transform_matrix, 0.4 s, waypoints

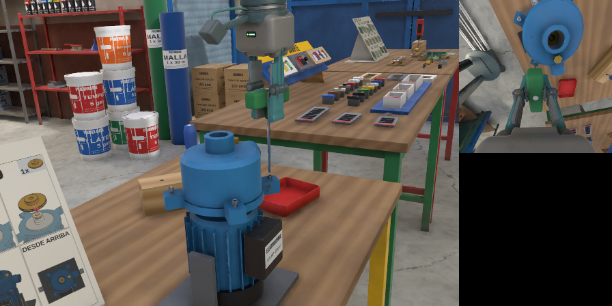R 766 115 310, 0 -3 -100, 96 -29 1, 20. Base. Camera 490 680 451, 50 -81 -31, -86 -51 -5
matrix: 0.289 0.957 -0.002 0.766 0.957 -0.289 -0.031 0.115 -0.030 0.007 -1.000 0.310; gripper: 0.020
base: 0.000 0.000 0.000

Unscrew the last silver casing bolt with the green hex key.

matrix: 0.932 0.361 -0.026 0.767 0.361 -0.933 -0.017 0.113 -0.030 0.006 -1.000 0.307; gripper: 0.011
